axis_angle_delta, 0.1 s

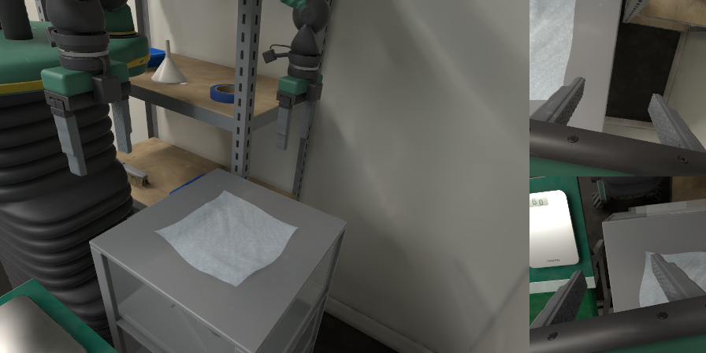R 376 -81 1071, 0 0 -100, -9 100 0, 82. L 552 285 1033, 0 0 -100, 10 99 0, 82. Camera 835 -372 1340, -40 76 -51, 85 51 9

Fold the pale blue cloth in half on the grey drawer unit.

right position: 1.1 2.0 -1.0; rotation: 0.01 -0.03 1.00 12.5; gripper: 6.7
left position: -2.8 -2.4 -0.7; rotation: 0.01 -0.03 -1.00 14.5; gripper: 6.7
